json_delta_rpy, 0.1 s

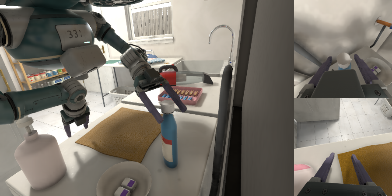R 82 -66 911, -51 21 -83, 30 95 5, 56. L 457 -23 1027, 73 -37 -57, -46 -89 0, 74. Camera 600 -380 1238, -47 79 -39, 87 48 -10

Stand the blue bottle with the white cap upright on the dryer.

{"left": {"grip": 0.85}}
